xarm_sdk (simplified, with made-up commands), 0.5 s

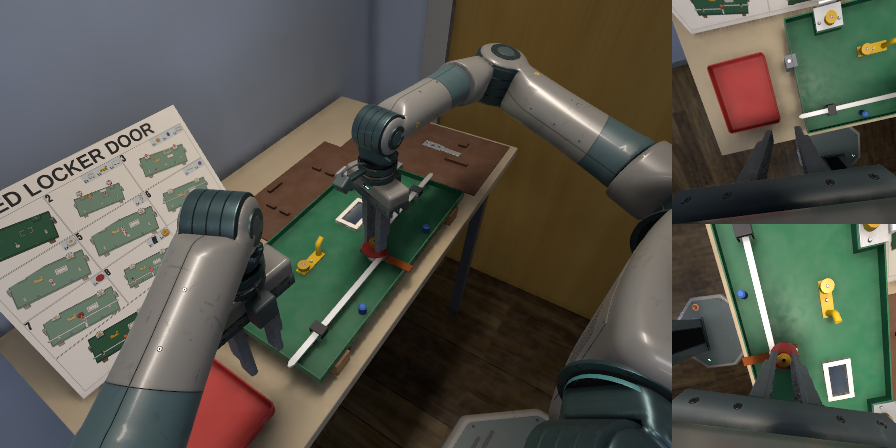R 528 -10 54, 0 0 -100, 96 -27 0, 25. L 477 333 127, 0 0 -100, 0 -100 0, 40. Camera 166 491 686, 50 -53 -69, -76 -65 -5
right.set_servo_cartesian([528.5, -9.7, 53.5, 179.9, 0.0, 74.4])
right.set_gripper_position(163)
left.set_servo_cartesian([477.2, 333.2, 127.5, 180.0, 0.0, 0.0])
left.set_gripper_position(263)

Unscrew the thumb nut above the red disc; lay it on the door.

right.set_servo_cartesian([546.7, -7.9, 70.4, 179.9, 0.0, 67.3])
right.set_gripper_position(0)
left.set_servo_cartesian([477.2, 333.2, 127.7, 180.1, 0.1, 0.0])
